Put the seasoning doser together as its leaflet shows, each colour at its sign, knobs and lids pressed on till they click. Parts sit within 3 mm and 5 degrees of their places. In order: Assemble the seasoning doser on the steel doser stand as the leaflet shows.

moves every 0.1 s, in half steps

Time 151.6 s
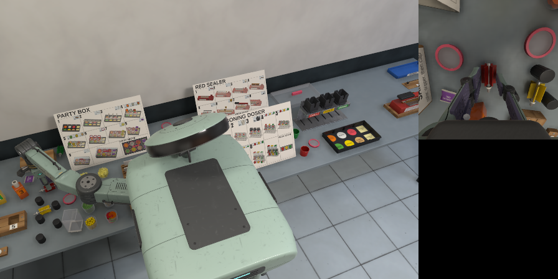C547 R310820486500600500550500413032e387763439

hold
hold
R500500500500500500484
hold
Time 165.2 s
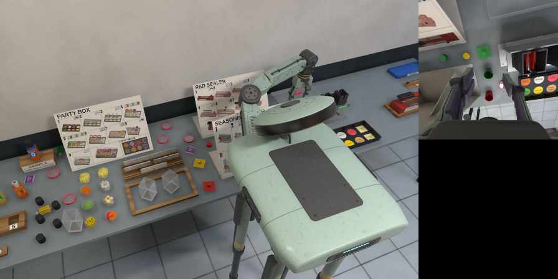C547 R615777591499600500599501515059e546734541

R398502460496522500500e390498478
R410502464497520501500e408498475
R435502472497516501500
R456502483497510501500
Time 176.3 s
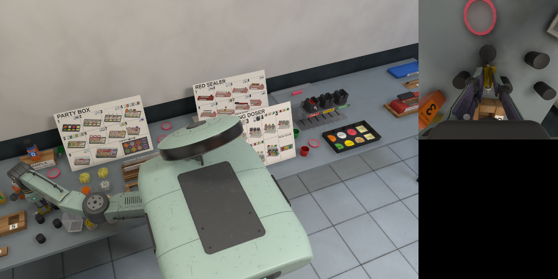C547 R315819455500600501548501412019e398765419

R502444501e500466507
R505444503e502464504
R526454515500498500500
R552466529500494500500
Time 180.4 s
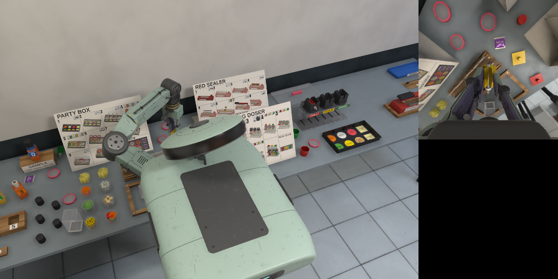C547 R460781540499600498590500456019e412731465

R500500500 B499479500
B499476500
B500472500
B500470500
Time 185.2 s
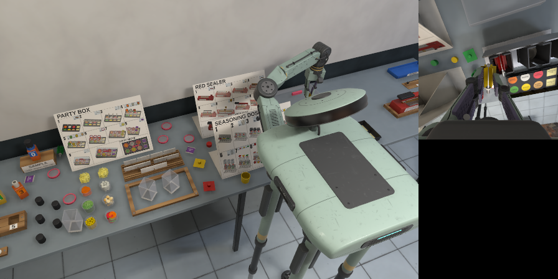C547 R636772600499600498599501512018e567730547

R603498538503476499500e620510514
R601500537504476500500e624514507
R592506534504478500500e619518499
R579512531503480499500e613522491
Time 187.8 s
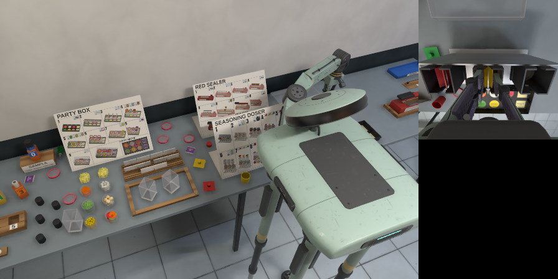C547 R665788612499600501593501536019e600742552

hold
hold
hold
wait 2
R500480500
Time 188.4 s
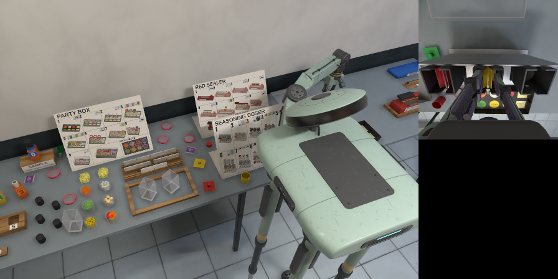C547 R665789612499600501593501536023e600742552

R500462500500500500536
R494454499e508474491
R485462498
R457474490
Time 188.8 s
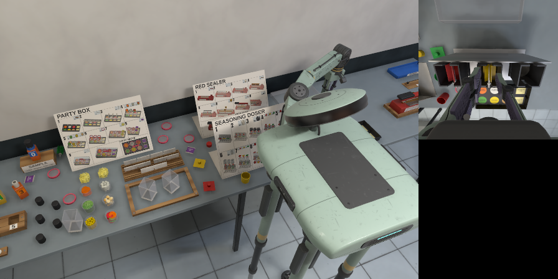C547 R663780612499600501593501536034e600738550

R428484485
R402488481502500501500e379470500
R394492479
R392494478501502498500
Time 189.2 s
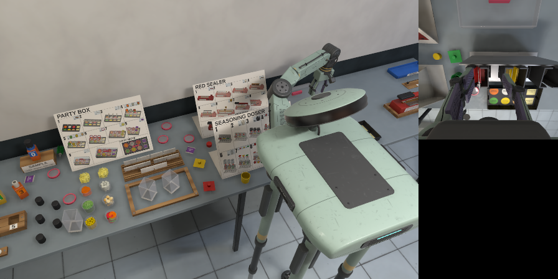C547 R645778608498600503593501536059e577732550

R391494479
R387494479e387510482
R390494478500500500500e394510474
R392498478e399504466
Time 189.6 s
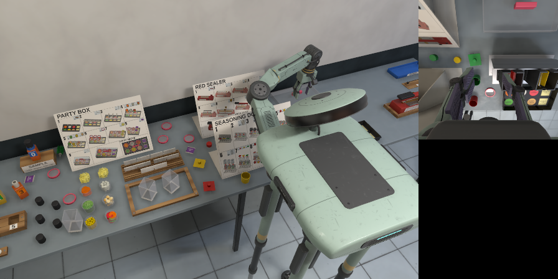C547 R623777603500600504594499535059e554733545

R388498477500502500500e405498457
R392498478500502500500e411500454
R390498478e414504449
R388498477500500500500e418506446
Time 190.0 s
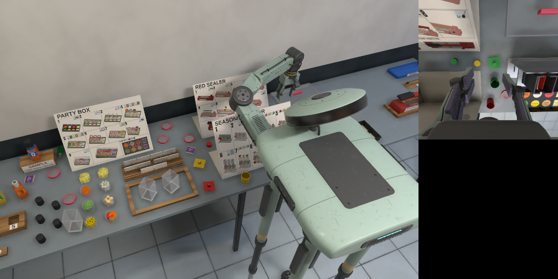C547 R599776598500600505594498534059e534733535

R390498478500502500500e423508442
R391496479e430508442
R394498479500500500500e435510440
R390498478500500500500e437512437
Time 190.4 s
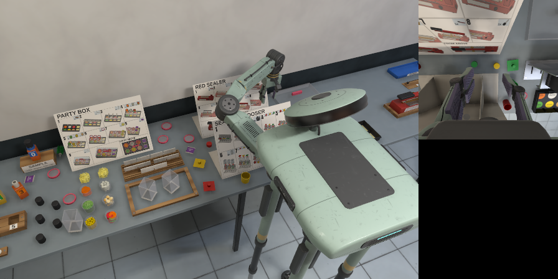C547 R576775593501600506594497533059e519735522

R390498478500502500500e444514438
R391498479502502501500e450514440
R391500479e455510436
R394500479500500500500e463500434
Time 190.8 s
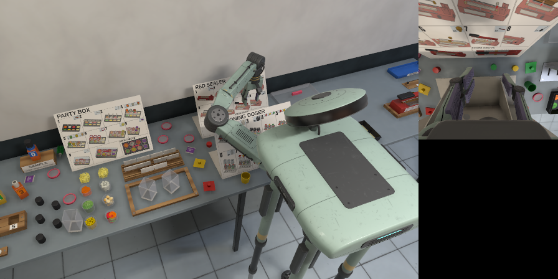C547 R553775587501600507595497532059e507737508

R394498479501500498500e468502437
R391498479e470510440
R391498479502502501500e473516447
R391500479e478514452
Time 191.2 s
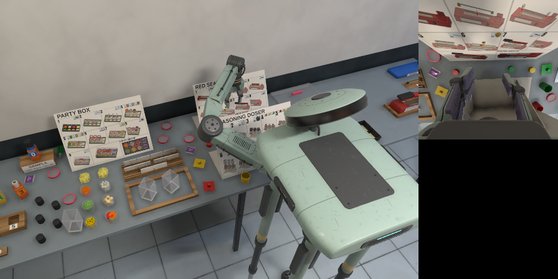C547 R530775582502600509595495532059e501739495

R392500478e480514455
R392500478502500501500e483514462
R391500479e486512461
R390500478e489510468
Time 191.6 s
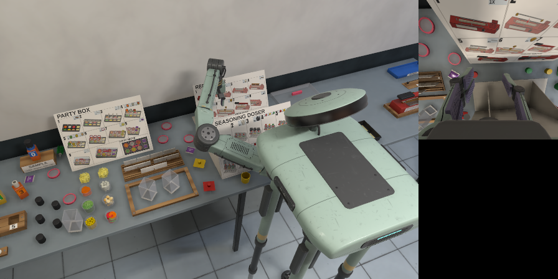C547 R507775577502599510595495531059e498742486

R391498479502500501500e492508474
R394498479e494508483
R396500480501502498500e496508488
R408500482e499502495
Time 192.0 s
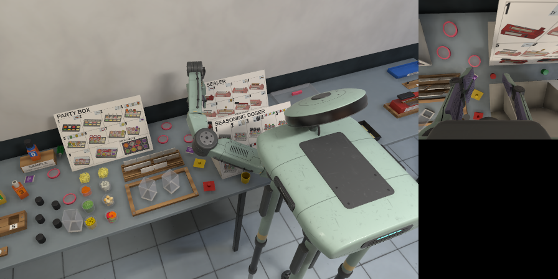C547 R484774572504599511595493530059e496744482

R427500486502500501500
R442500488
R452500490
R471500494
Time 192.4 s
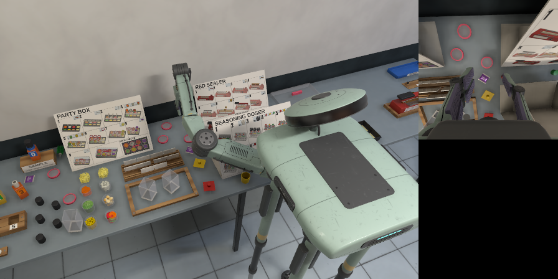C547 R470775569504599511595493530059e496745482

hold
hold
hold
hold
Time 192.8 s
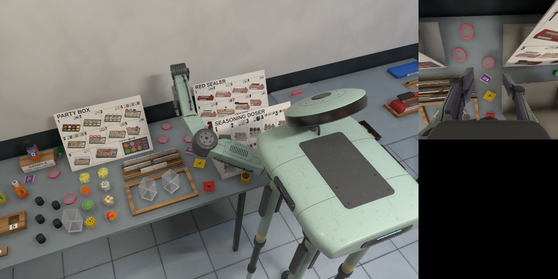C547 R469775569503599511595493530059e496745482

B500501500
B500503500
B500507500
B501510500
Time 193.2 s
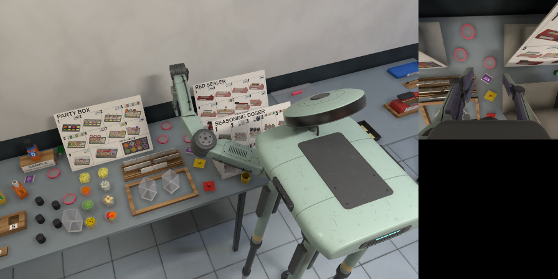C547 R468774568503599511595494530059e495745482

B501512500
B501515500
R500500500 B500518500
B501520501
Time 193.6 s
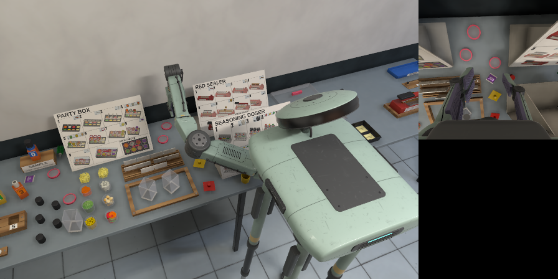C547 R461775566503599511595494530059e489745480

B501522501
B501525500
B501528500
B501530501
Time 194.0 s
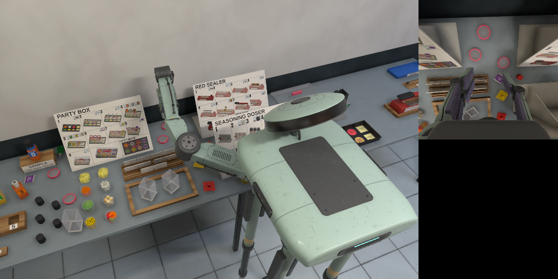C547 R450774563503599511595494530059e479745477

B501532501
B502534500
B502535500
B502537500
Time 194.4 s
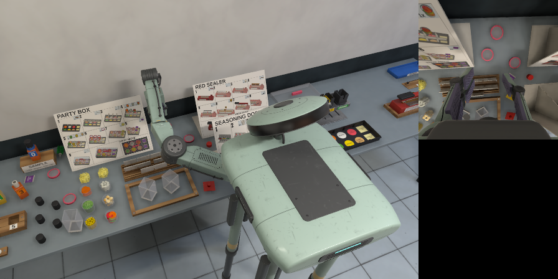C547 R436775559503599511595494530059e465745473

B502540501
B502540501
B501542501
B501543500
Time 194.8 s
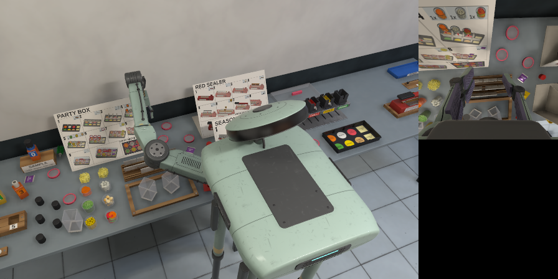C547 R419775553503599511595494531059e449745467

B502545500
B502545501
B502546501
B502546501
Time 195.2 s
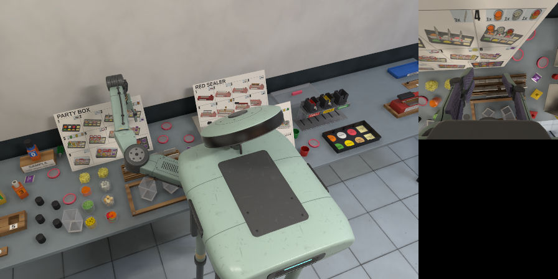C547 R400775547503599511595494531059e430745461

B502547501
B502547500
B502548500
B502547501
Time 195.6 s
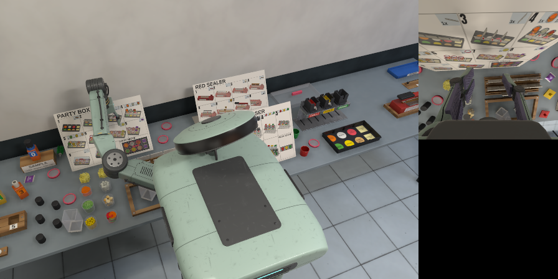C547 R381775541503599511595494531059e411745455

B502546501
B502546501
B502546500
B502545501
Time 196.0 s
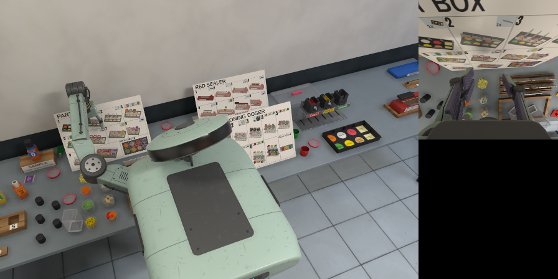C547 R362775534503599511595494531059e392745449

B502543501
B502543501
B502542500
B502540500
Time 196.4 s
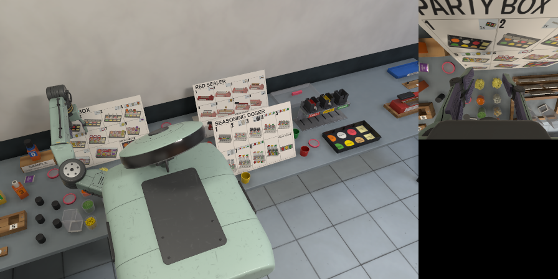C547 R344775529503599511595493531059e375745443

B502538500
B502536501
B501534501
B501534501
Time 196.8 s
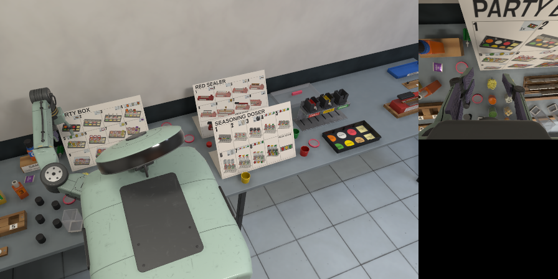C547 R330775524503599511595494531059e360745438

B501531500
B502529500
B501527500
B501524500
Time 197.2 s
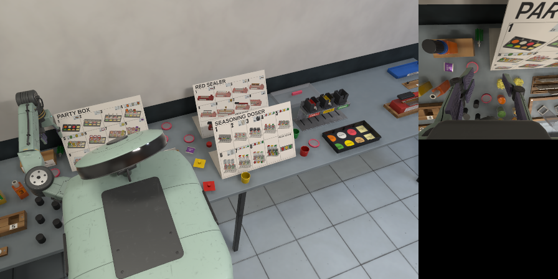C547 R318775520503599511595493531059e348745434

B501521500
B501519501
B501516501
B501514500
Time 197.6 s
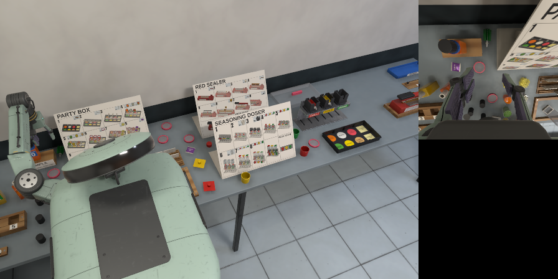C547 R311775517503599511595493532059e340745431

B500511500
B500508500
B500505500
B500503500
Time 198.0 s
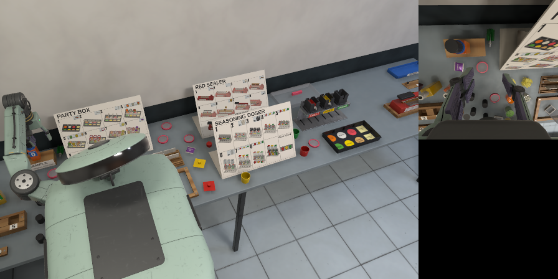C547 R308775516503599511595494532059e336745430

hold
hold
hold
R493508519498502499500
R486518541
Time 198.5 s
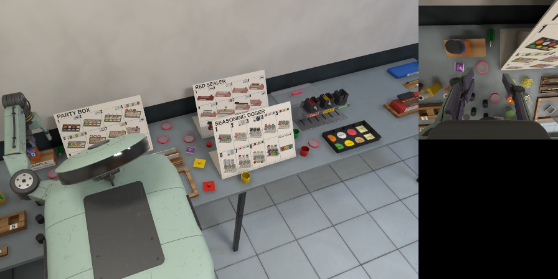C547 R307775517503599511595493531059e336745432

R479534565498504499500
R471544581498504499500
R471550585500502500500
R477556580502500501500
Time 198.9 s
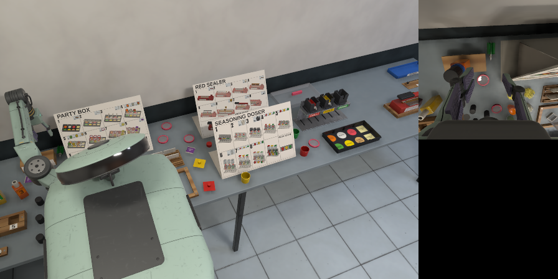C547 R301783533506599510595492529059e341749452

R496556563503502502500
R515554544502504501500e512520526
R516544527
R509530512
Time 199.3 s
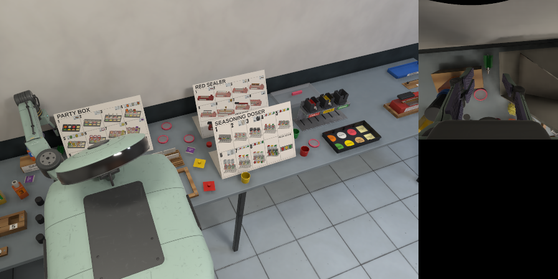C547 R302794543506599510596492527059e345753461

R502516504
R500506500
hold
hold
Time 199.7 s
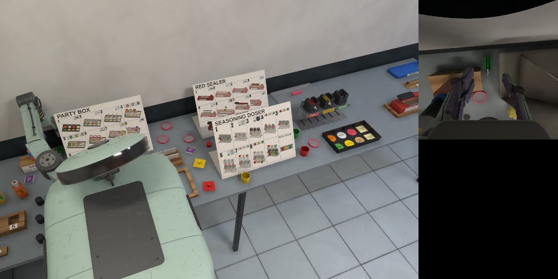C547 R303797543505599511596492527059e345754461

hold
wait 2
R501520506502500501468
R500544512506500501500
R498570518508500503500
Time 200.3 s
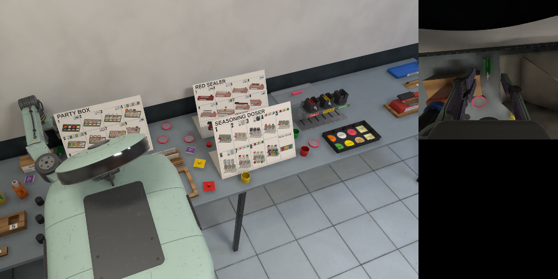C547 R303803545505599513596492527048e344757460

R499578521510500504500
R501574517
R502562513e499528494
R502544508502500501500
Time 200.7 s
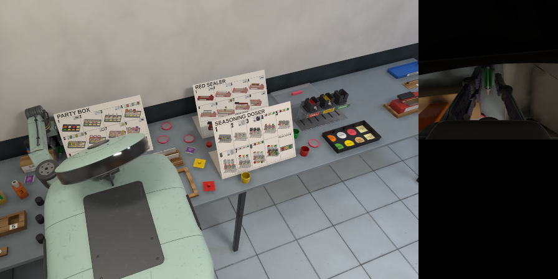C547 R303817548503599516596493527027e342765458

R501532506
R501518503
hold
hold
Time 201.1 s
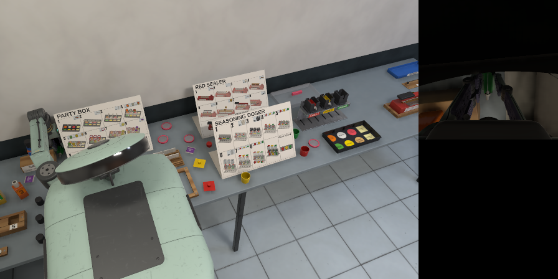C547 R303821549503599517596493527027e342767458

R500498500500500500490
hold
R500500500
hold
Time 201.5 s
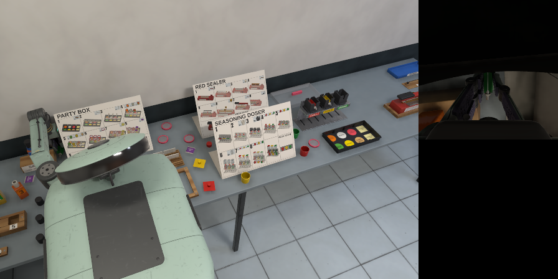C547 R303820549503599517596493527019e342767458

R500498500
R499486497
R499472494500500500497
R498458492
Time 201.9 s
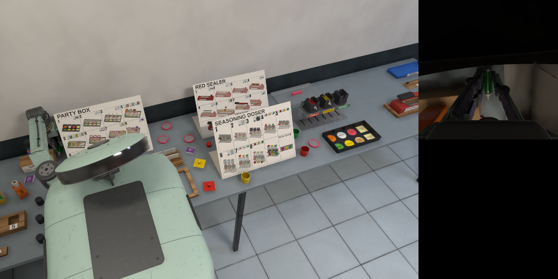C547 R303817548503599517596493527019e342766458

R498452492
R499460494
R499476494
hold
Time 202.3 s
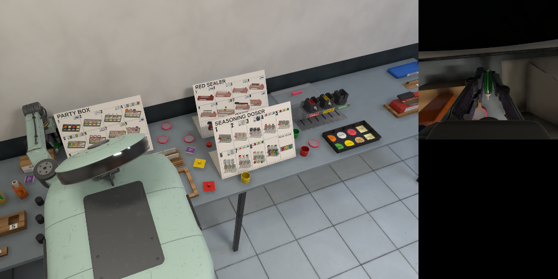C547 R303810547503599517596493527019e341762457

R500496500
hold
hold
R502490485
R506480464e478488451
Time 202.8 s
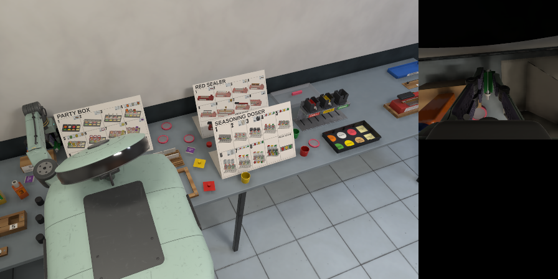C547 R303809546503599517596493527019e341762456

R511474436e467486421
R517478416e464496398
R520484404e467502390
R523490399499500497500e475506385
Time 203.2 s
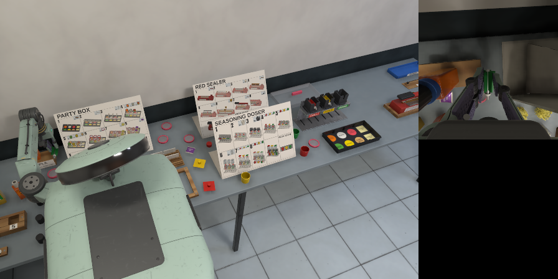C547 R306804530502598517596493527019e334761435

R524496397e482508392
R526502398499500497500e490510390
R523506399e496514396
R519510401e503514401
